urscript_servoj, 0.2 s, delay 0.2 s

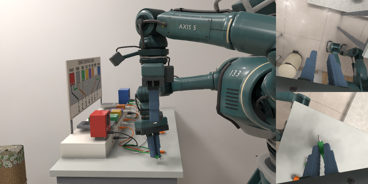R joints 84 18 -87 102 92 -84 -43, 378 21 35, -12 16 -98, 81 59 0, 9. L joints -24 116 47 111 120 -99 39, 364 330 242, 0 0 -100, 0 -100 0, 22. Torso joints 368. Base. Camera 336 993 392, 10 -99 -14, -100 -9 -3
servoj([1.4584, 0.3209, -1.5213, 1.7829, 1.6030, -1.4607, -0.7515]) # right
rq_move(234) # right
servoj([-0.4169, 2.0257, 0.8118, 1.9363, 2.0878, -1.7218, 0.6790]) # left
rq_move(205) # left
set_torso([0.368])
set_base([0.000, 0.000, 0.0000])

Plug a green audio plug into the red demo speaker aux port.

servoj([1.5802, 0.3724, -1.4358, 1.8287, 1.6819, -1.5172, -0.3350]) # right
rq_move(255) # right
servoj([-0.4168, 2.0254, 0.8114, 1.9372, 2.0876, -1.7212, 0.6795]) # left
set_base([0.000, 0.000, 0.0001])
